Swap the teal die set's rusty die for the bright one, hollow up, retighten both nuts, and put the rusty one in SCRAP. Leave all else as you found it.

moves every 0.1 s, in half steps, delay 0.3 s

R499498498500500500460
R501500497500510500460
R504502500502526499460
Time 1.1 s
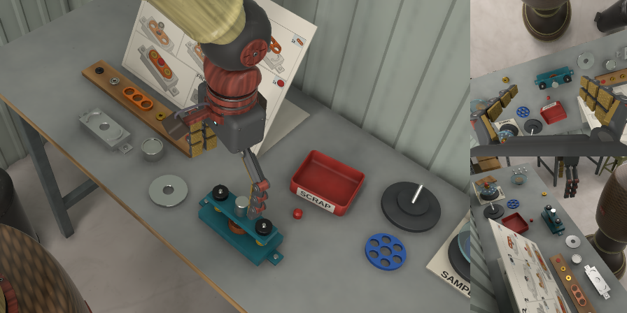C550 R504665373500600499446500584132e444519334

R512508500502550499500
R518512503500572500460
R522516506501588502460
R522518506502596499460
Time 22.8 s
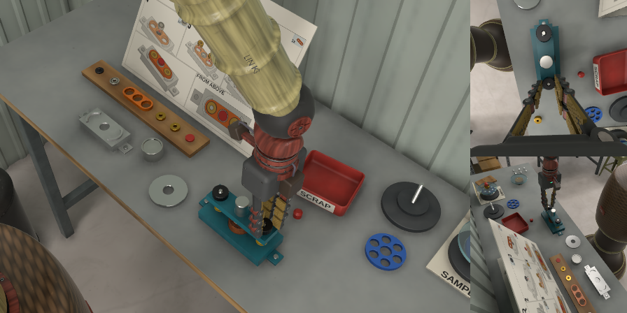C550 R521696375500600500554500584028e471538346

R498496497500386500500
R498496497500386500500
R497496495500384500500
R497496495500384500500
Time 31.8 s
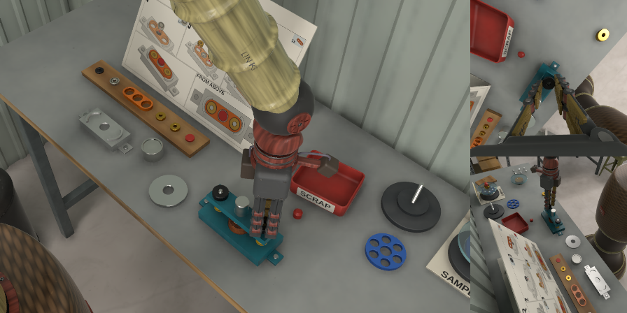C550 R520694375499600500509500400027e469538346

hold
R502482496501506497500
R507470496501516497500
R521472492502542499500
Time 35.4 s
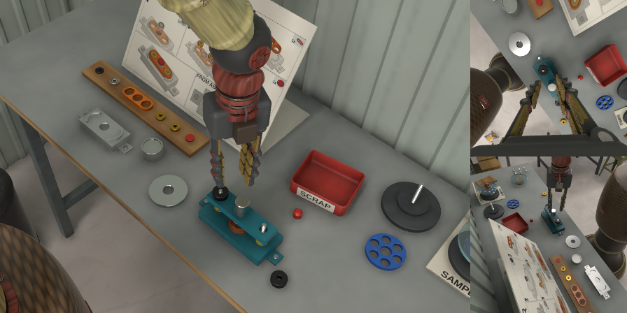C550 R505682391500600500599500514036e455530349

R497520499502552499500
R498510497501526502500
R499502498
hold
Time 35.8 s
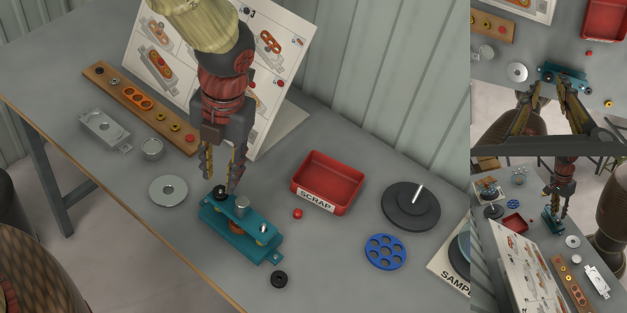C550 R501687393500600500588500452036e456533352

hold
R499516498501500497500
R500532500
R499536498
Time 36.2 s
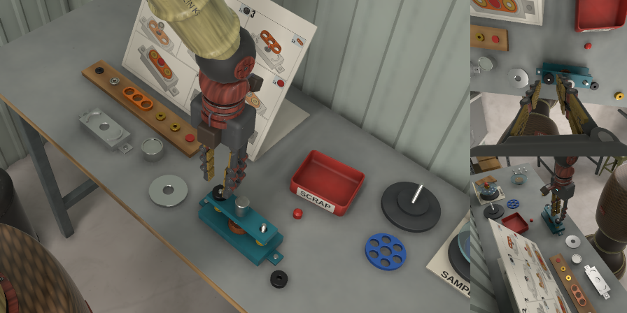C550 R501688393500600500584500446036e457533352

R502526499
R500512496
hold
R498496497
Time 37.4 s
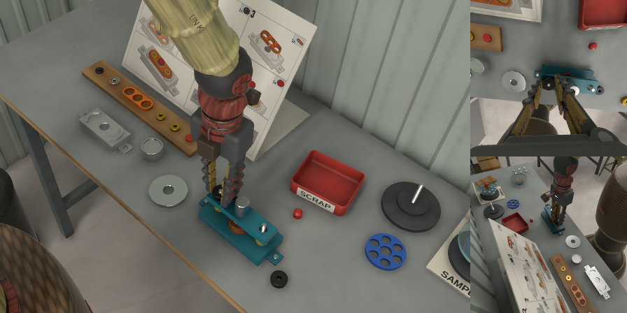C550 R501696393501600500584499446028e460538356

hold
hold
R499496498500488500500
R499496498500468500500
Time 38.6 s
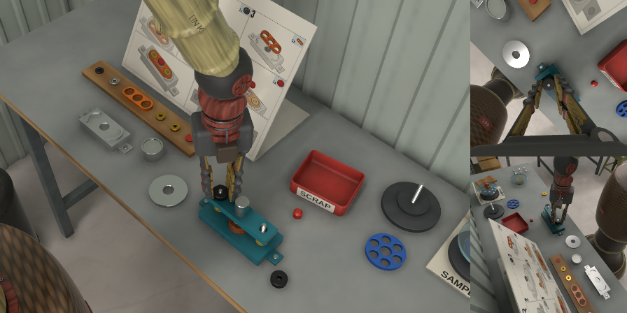C550 R501696393501600500591500541027e460538356

R500496500500386500500
R500496500499386498500
R500496500499386498500
R500496500500386500500
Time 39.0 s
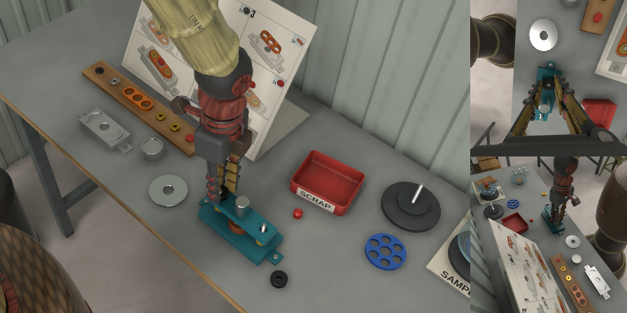C550 R501696393500600500528500596027e460538356

R500496500500386500500
R500496500499386498500
R500496500499386498500
R500496500499386498500
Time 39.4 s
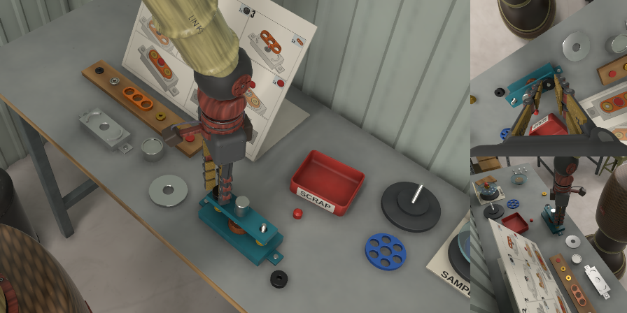C550 R501696393500600500446500584027e460538355

R500496500499386498500
R500496500499386498500
R498496501499386498500
R498496501501386497500
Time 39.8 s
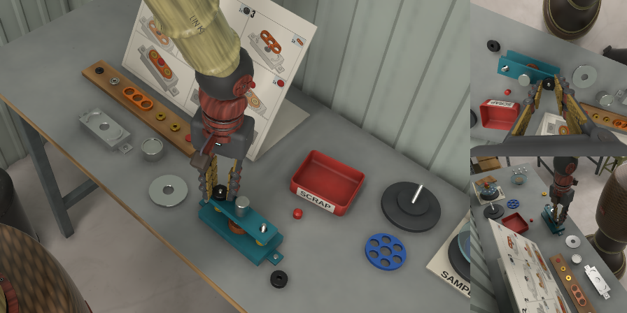C550 R501696393500600500400500503027e460538356

R497496499502386499500
R497496499502388499500
R497496499500388500500
R499496498500386500500
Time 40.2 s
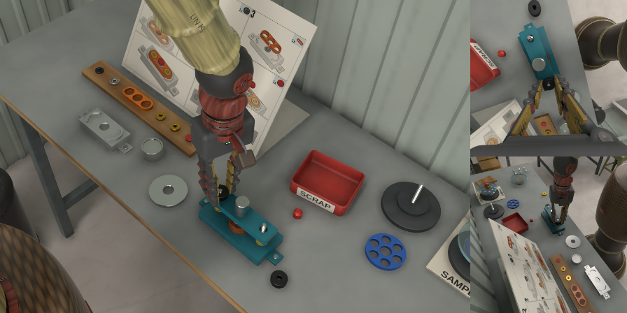C550 R501696393500600500432500426027e460538356

R499496498500386500500
R499496498500392500510
R499496498500422500507
R499496498500456500500
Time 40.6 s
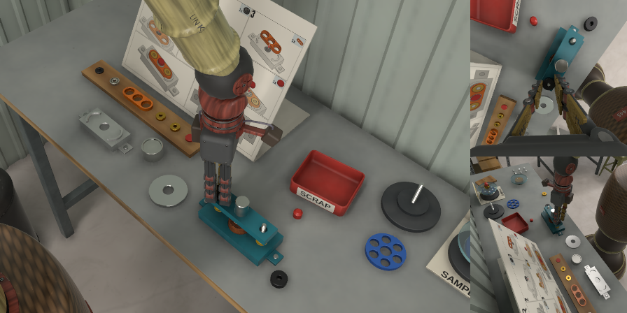C550 R501696393500600500511500401027e460537355

R499496498500482500500
hold
hold
hold
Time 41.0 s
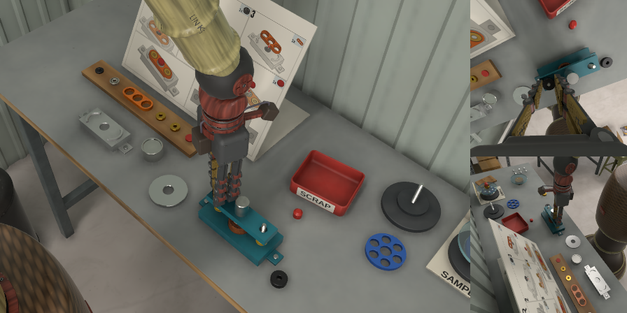C550 R501696393500600500549500413034e460537355

hold
R499496498502550499500
R499496498502600499500
R498498497500618500500
R498498497501618502500
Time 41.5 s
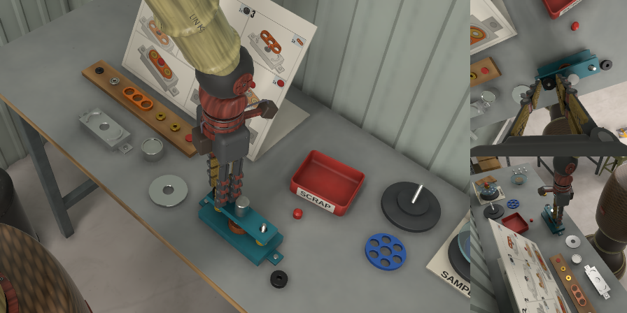C550 R501696393500600500535500406034e460537355

R501498497501618502500
R501496497500620500500
R499496498500620500500
R499496498502618499500
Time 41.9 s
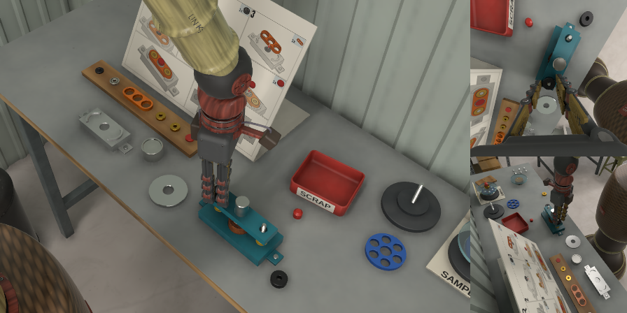C550 R501696393500600500440500420034e460537355

R498498497503618501500
R498498497501620502500
R501498497501620502500
R501496497500618500500
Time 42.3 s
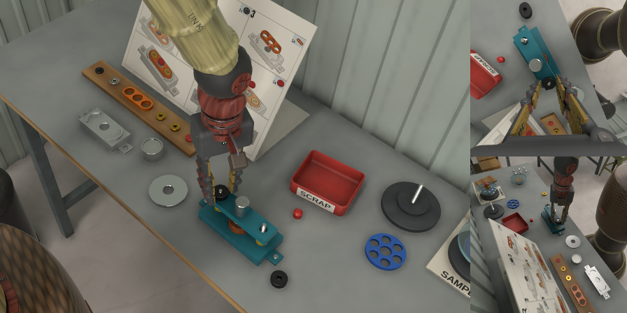C550 R501696393501600500401501486034e460537355

R499496498500618500500
R499496498503618501500
R500498496503620501500
R500498496501620502500
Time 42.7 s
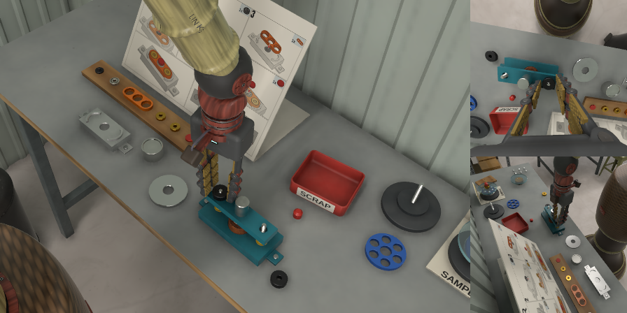C550 R501696393501600500427501569034e460537356

R499498498501618502500
R499496498500618500500
R499496498500618500500
R499496498502620499489
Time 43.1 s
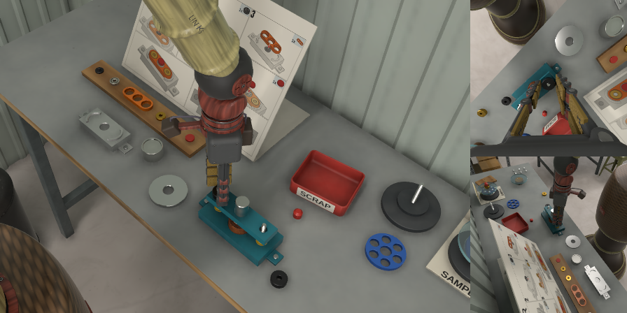C550 R501696393500600500508500600034e460538355

R499498498503620501500
R498498497501610502500
R500498496500562500500
R501496497500504500500
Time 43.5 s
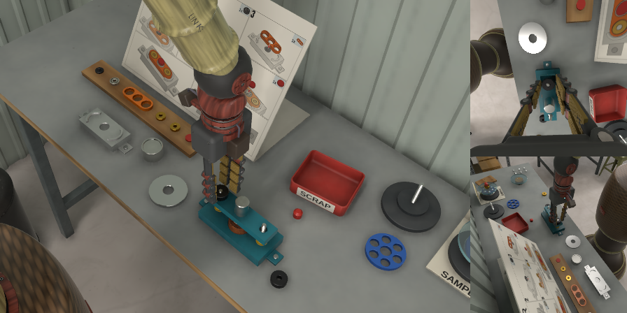C550 R501696393500600500589500546034e460538355

R499496498500446500500
R500496500500406500500
R500496500500388500500
R500496500502384499493
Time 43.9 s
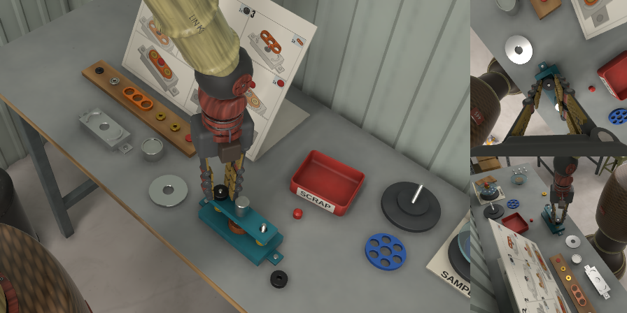C550 R501696393500600500588500547028e460538356

R500496500502384499504
R500496500499384498500
R500496500499384498500
R500496500500384500500
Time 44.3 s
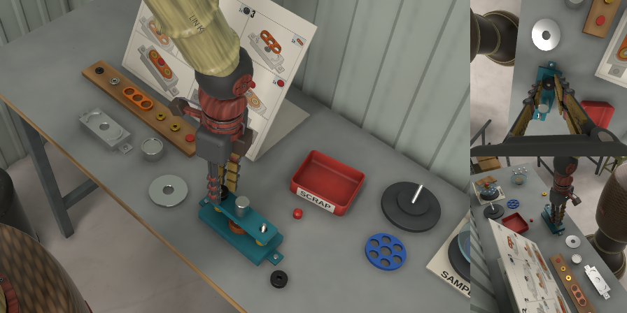C550 R501696393500600500523500597028e460538356

R500496500500384500500
R500496500500384500500
R500496500500384500500
R500496500500384500500
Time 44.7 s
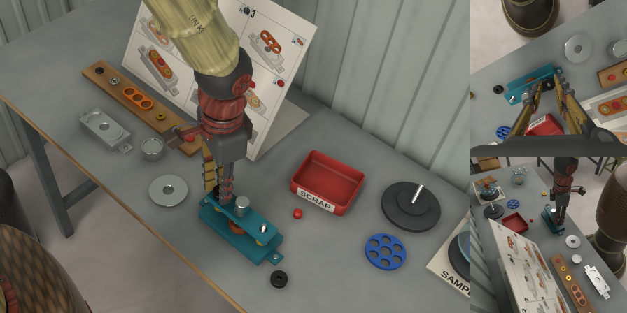C550 R501696393500600500440500580028e460538356

R500496500499384498500
R498496501499384498500
R498496501502384499500
R497496499502384499500
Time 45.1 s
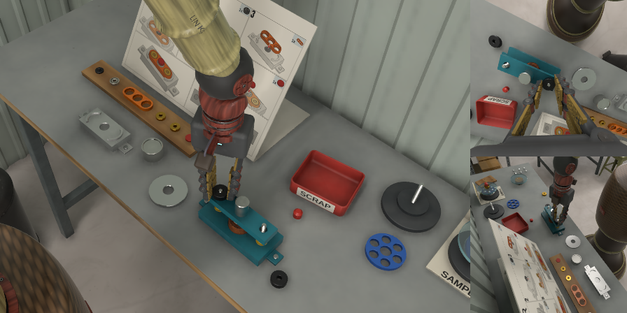C550 R501696393500600500400500506028e460538356

R499496498500384500500
R497496499499384498500
R497496499500386500500
R499496498500386500500
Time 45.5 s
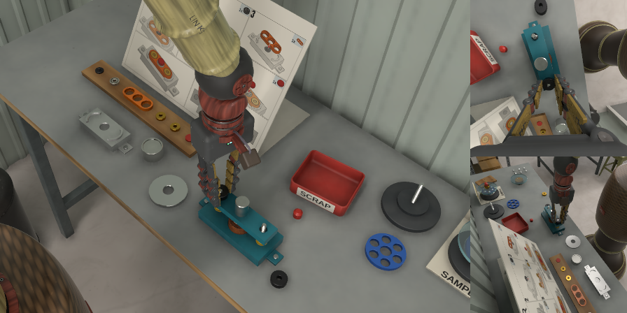C550 R501696393500600500440500420028e460538355

R499496498500384500500
R499496498500390500510
R499496498500422500506
R499496498500458500500
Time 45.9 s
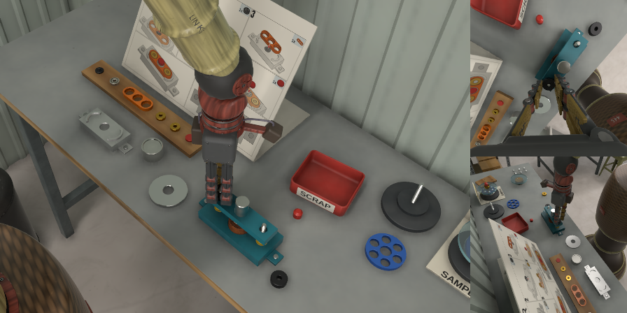C550 R501696393500600500521500402028e460538355

R499496498500482500500
hold
hold
hold
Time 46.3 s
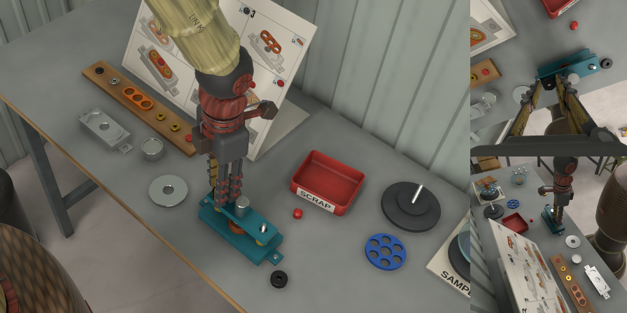C550 R501696393500600500548500412038e460538355

hold
hold
R499496498502550499500
R499496498502600499500
R498496497500616500500
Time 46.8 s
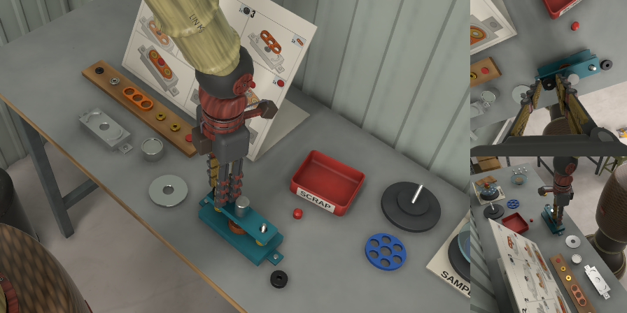C550 R501696393500600500548500412034e460538355

R500498496501618502500
R501498497501620502500
R501498497500620500500
R499496498500618500500
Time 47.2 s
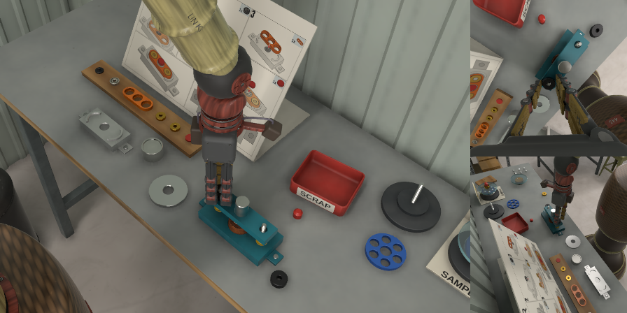C550 R501696393500600500459500409034e460537355

R499496498502618499500
R499496498503620501500
R498496497501620502500
R500496496501618502500
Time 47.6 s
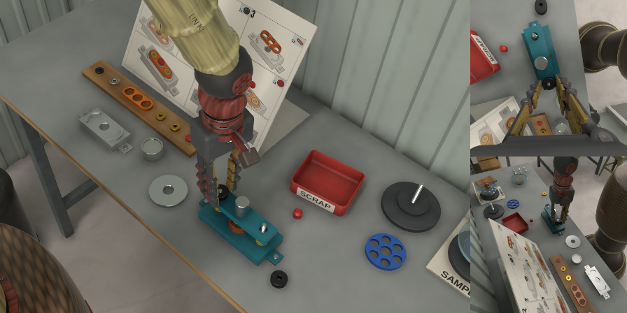C550 R501696393501600500407501464034e460537355

R501498497500618500500
R499498498500620500500
R499496498501618502500
R499496498503618501500
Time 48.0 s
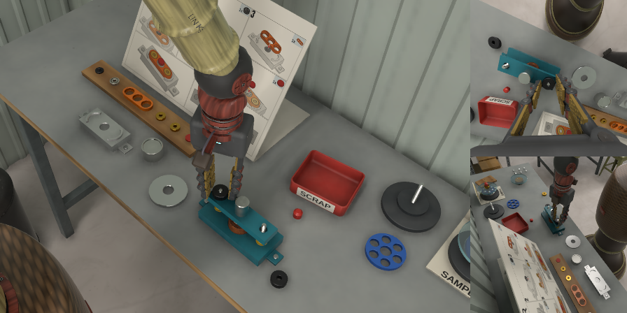C550 R501696393501600500414501551034e460537355

R501496497502620499500
R498498497500620500500
R498498497501618502500
R499498498503618501500
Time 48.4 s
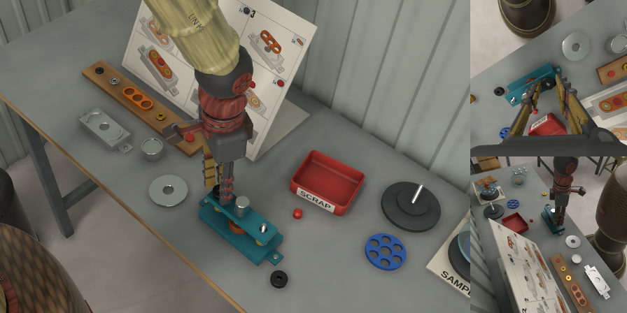C550 R501696393501600500486500599034e460537355

R501496497502620499489
R499496498500620500500
R499496498501608502500
R501496497503562501500
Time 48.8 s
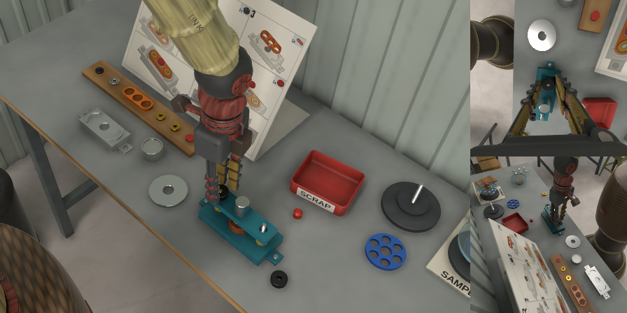C550 R501696393501600500569499573034e460537355

R500496496502506499500
R501496497499446498500
R501496497499404498500
R501496497500388500493
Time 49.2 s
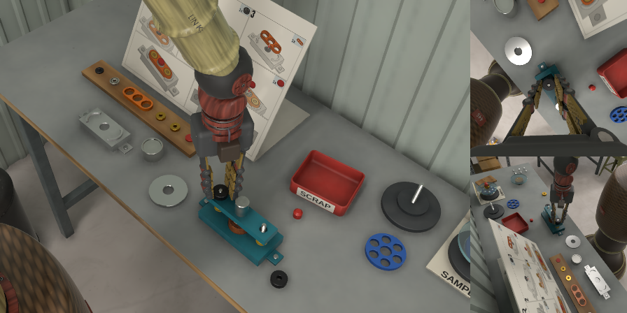C550 R501696393501600500592499539028e460537355

R501496497500384500504
R502496499499382498500
R502496499499384498500
R502496499499384498500
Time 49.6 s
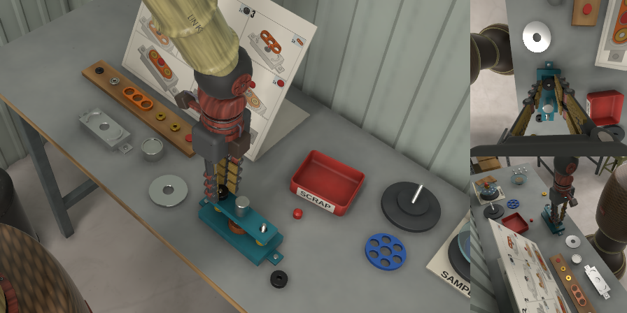C550 R501696393500600500544500590028e460537355

R502496499499384498500
R500496500499384498500
R500496500499384498500
R500496500499384498500
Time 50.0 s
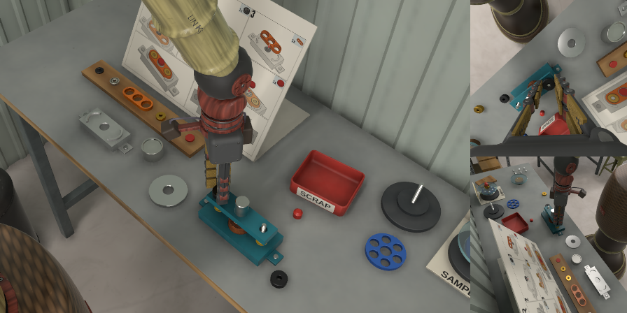C550 R501696393500600500459500591028e460537355

R500496500499384498500
R500496500499384498500
R498496501499384498500
R498496501500384500500
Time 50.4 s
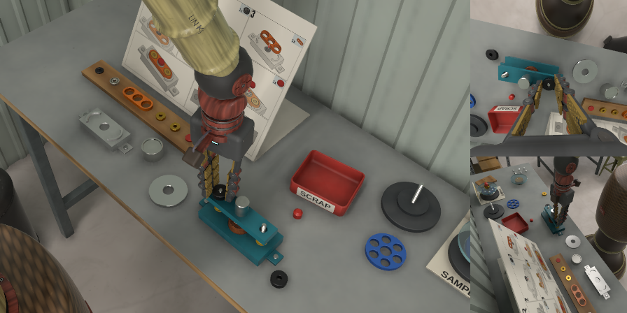C550 R501696393500600500404500528028e460537355

R498496501500384500500
R498496501502384499500
R497496499500384500500
R497496499500384500500
